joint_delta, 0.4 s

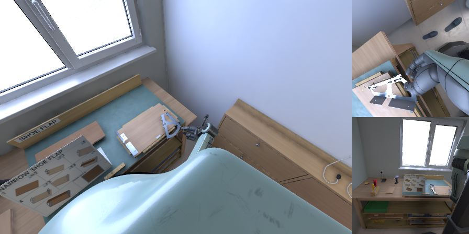R joints 82 11 86 32 -91 84, 315 -460 90, 91 16 -37, -33 -23 -91, 22, tips 19 35 148, 31 76 150, 8 77 149, -13 49 80. Torso joints 824. Base. Head -52 55. Camera 74 -57 933, 35 -45 -82, -79 -62 0

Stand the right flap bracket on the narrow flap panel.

R553509379637540475501t500500500r500500499 B500500500
